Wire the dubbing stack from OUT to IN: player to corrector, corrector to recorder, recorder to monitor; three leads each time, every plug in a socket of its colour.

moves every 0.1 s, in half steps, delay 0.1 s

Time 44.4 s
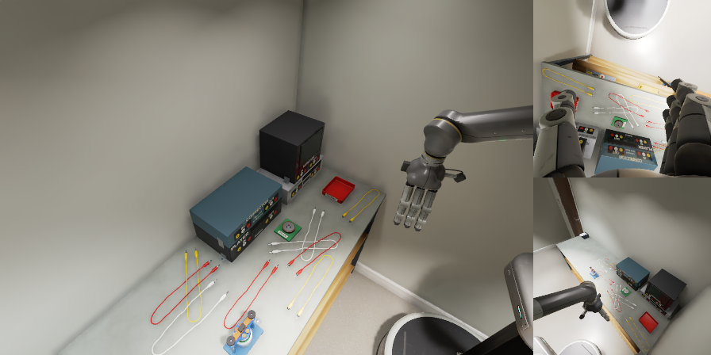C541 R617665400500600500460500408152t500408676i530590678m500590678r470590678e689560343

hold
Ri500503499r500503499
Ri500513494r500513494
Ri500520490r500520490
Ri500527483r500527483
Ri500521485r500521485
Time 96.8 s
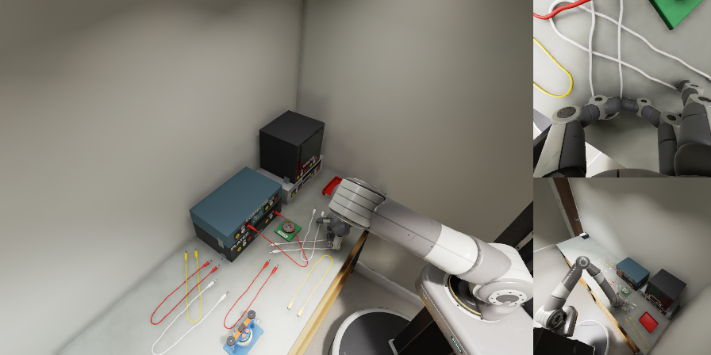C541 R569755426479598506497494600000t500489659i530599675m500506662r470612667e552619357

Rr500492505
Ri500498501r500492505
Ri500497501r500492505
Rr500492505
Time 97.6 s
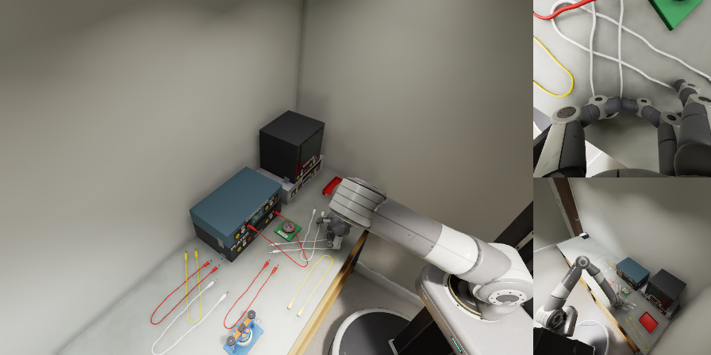C541 R569754426479598506497493600000t500489659i530594676m500506662r470607670e552618357

R535468506502500506500r500492504
R557476510506498510500t500520485i500498501m500468473r500493503
R570486513508498512500t500517487i500496502m500472478r500493504
R574492514509500513500i500498501r500494503
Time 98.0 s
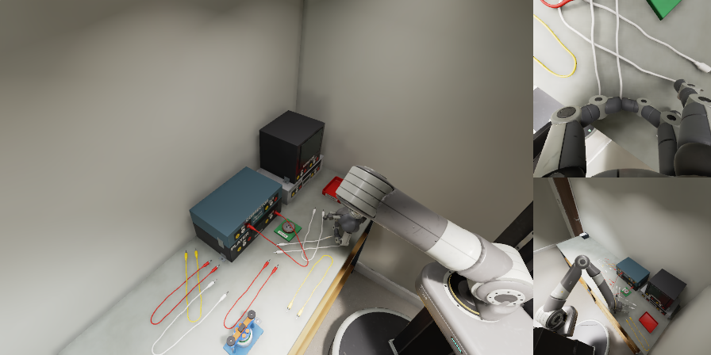C541 R578748428474596509497489599000t500489659i530593677m500506662r470598675e556613361

R574494517508500512500t500519486m500469475
R571494523505500509500t500521484i500502499m500466472r500499500e532506566
R566494529504500504500t500523482m500464468r500500499e532506560
R563494535503500503500i500502499e536504559
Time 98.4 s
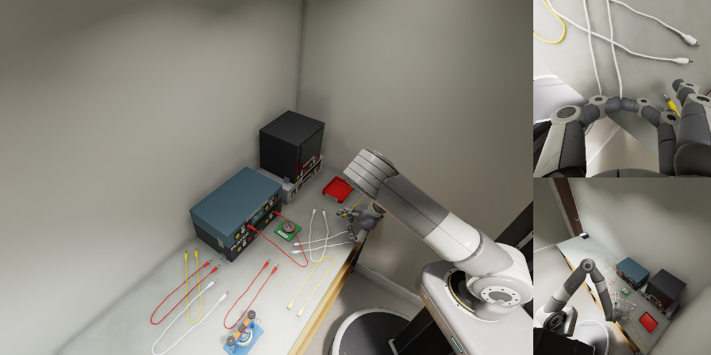C541 R595747433466593515498483599000t500489659i530593677m500506662r470594677e565612378

R561492542
R560494546t500521485i500499500m500468473r500498501
R554496548t500518487i500498501m500472478
R548498554t500514490i500496502m500476483r500495502
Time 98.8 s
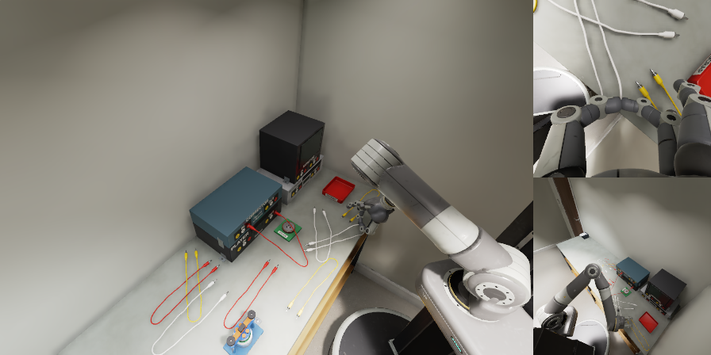C541 R608745443465592515498483599000t500489659i530593677m500506662r470593677e574614390

R542502559t500512492i500498501m500479486r500498501
R539504562i500501500r500501500
R535506563
R530508564501500499500i500503499r500502499
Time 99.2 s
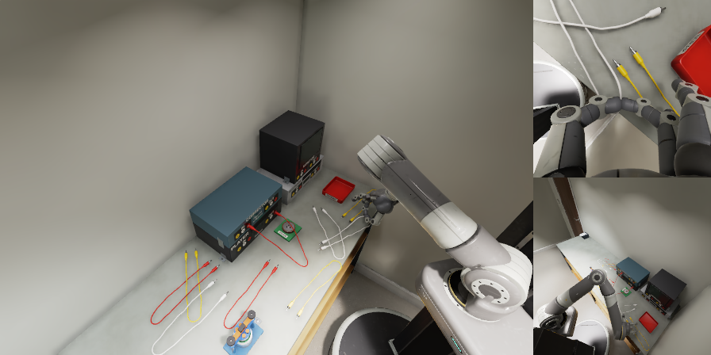C541 R617746457465593515498483599000t500488659i530592678m500506662r470592677e581618400

R527510567r500502499
R526508568i500501499e525536534
R522508558t500514490i500501499m500478484
R517506544t500513491m500479485
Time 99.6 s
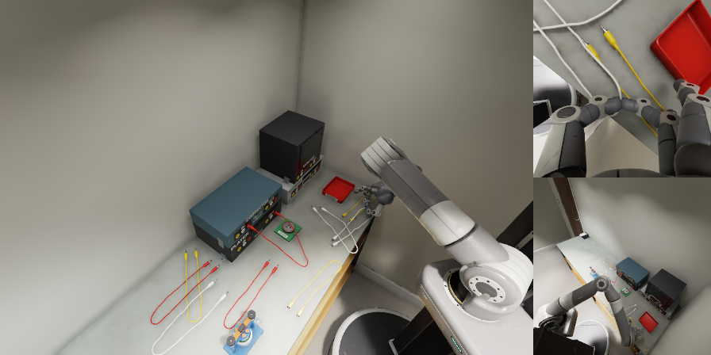C541 R623748471465593515497483599000t500488659i530594677m500506662r470594677e587625407

R510502526m500480486
R505502509
R501500501
hold
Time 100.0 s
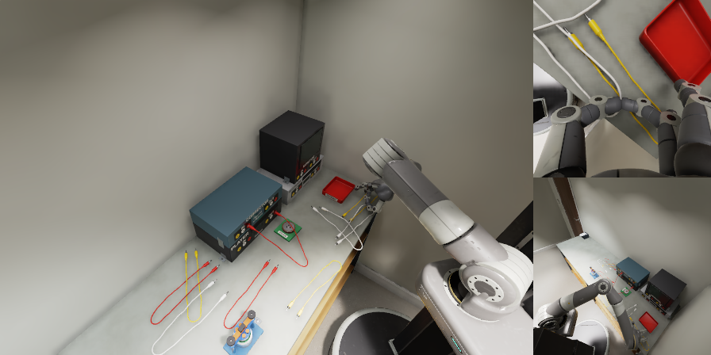C541 R624749474465593515497483599000t500488659i530594676m500506662r470594677e589627409

hold
hold
R500496500t500512493i500501500m500481487r500501499
R500492500t500503500i500509496m500493498r500510495
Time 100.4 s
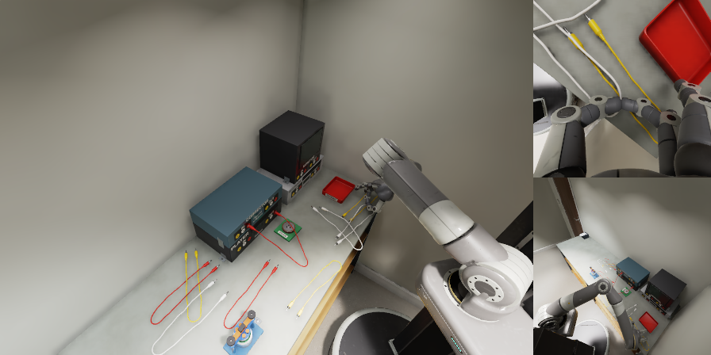C541 R624749474466593515497483598000t500488659i530595676m500506662r470594676e589627409

Rt500480512i500520489m500519511r500517491
Rt500465515i500522486m500538514r500523486
Rt500467512i500520486m500537512
Ri500513490m500523504r500514490
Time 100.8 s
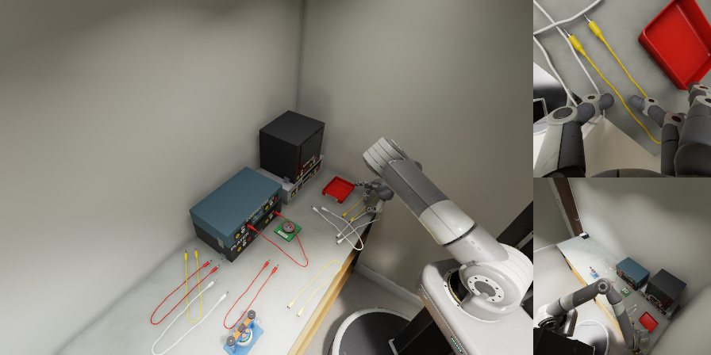C541 R624748474465593515497483598051t500462673i530618663m500537676r470616664e589626409

Ri500507494r500509493
Rm500503500
hold
Rt500500499
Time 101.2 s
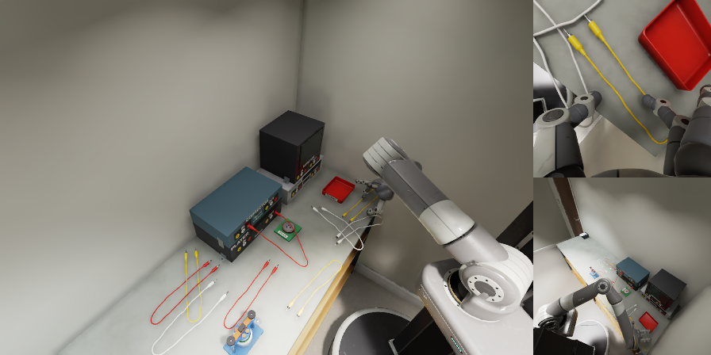C541 R624748474465593515497483598069t500453675i530624657m500545677r470625657e589626409

R501500499
hold
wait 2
R499494499t500491501m500509501
R499486499t500483501m500517501
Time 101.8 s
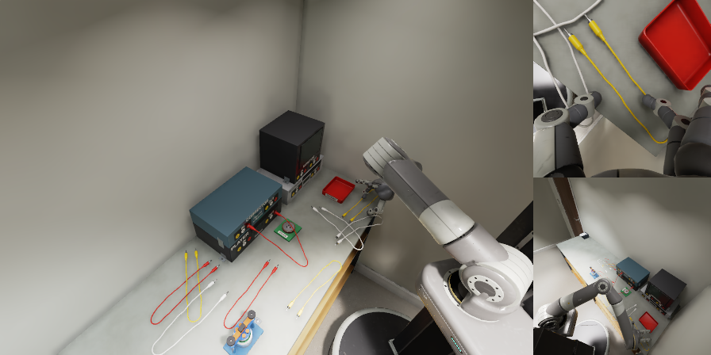C541 R624748474465593515497483598070t500452674i530624657m500545677r470625657e589626409

R500476500t500484501m500516501
R500468500
R500462500
R501458499
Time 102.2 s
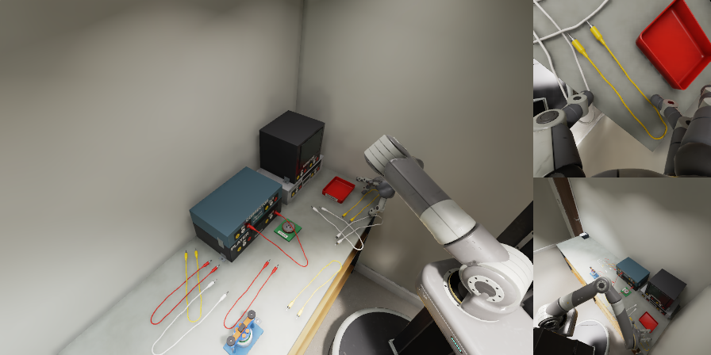C541 R624743474465593516498483598101t500437676i530624657m500562678r470625657e589623407

R500454500e499474487
R500456500t500499500e499476487
R500460500e501476489
R500466500e502480490
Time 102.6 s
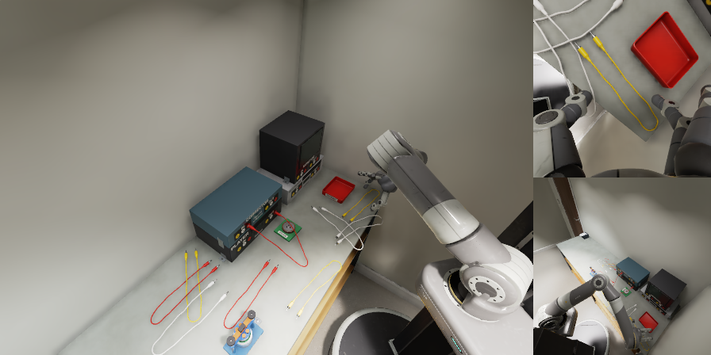C541 R624733474466593516498482598104t500436676i530624657m500563678r470625657e588617404

R500480500e504488496
R500494500e501496499
Re501502501
hold
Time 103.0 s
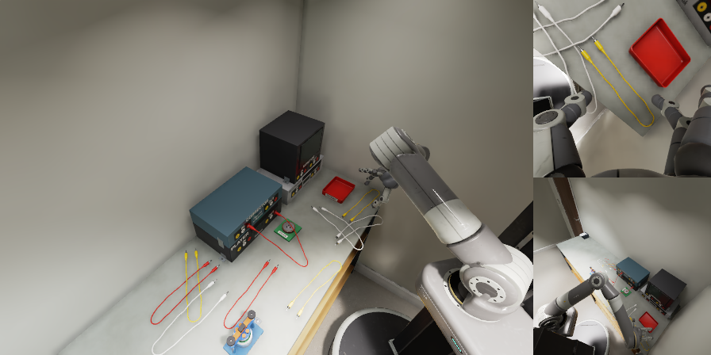C541 R624729474466593515497483598104t500435676i530624657m500563678r470625657e588614403

R496498498500500503500t500505500m500496500
R479490489501508507500t500512500m500488500
R457484479505518512500m500488500
R429482472506530516500t500509500m500488500
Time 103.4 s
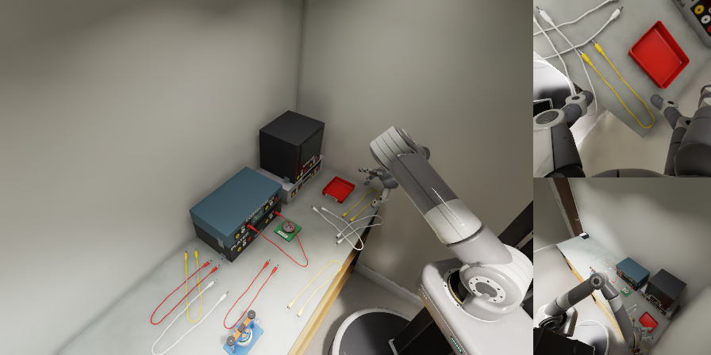C541 R622728473464592516500483598096t500439676i530624657m500558678r470625657e588612402

R412486471506540519500m500488492e441482437
R402494477506546519500t500504500m500488488e426496426
R399504483506546516500t500508495m500487484e421508420
R397514487506548516500t500511488m500489489
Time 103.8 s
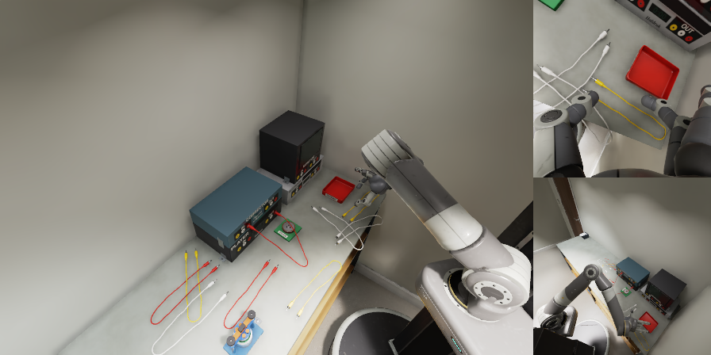C541 R604725468459585532531480593070t500448676i530625657m500541671r470625657e576608388

R399524491506550513500t500512485m500490494
R401530491506548513500t500512486m500491498
R406534490509548513500t500509491m500494499
R416538489511548512500t500506496m500495500
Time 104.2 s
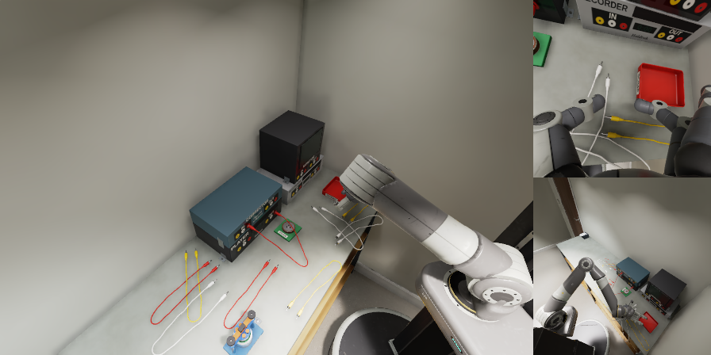C541 R582729466465580549564482575042t500463662i530625657m500528660r470625657e559614369

R423540486512546511500t500504500m500495500
R439538485511540509500t500504501
R453534486509534508500t500504501
R467526490507524505500t500507501
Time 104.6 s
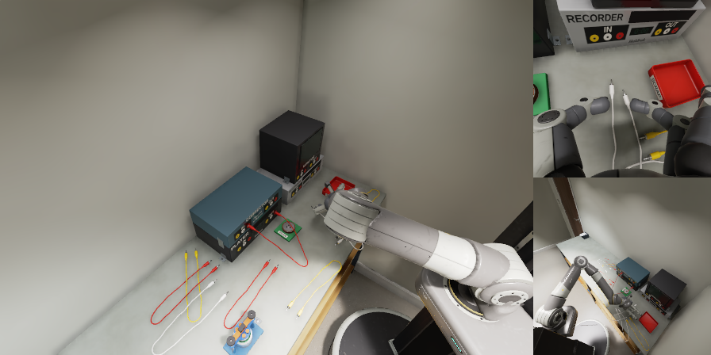C541 R565738463480573566588484544028t500470657i530625657m500521660r470625657e546628346

R478518493505516503500t500503500i500499501m500497499r500499501e484538458
R489510497504508502500t500507497i500495504m500490495r500497503e489530472
Rt500500499i500501500m500498500r500499500
Rt500505498i500497503m500494497r500498502
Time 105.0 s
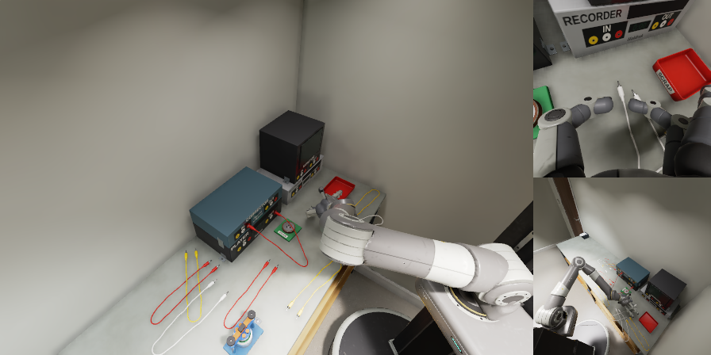C541 R561742462486570570593485534020t500475657i530623658m500518659r470624658e544633340

Rt500501502i500503498m500505503r500502498
R500502503m500505502
R499516514
R497532524r500503497
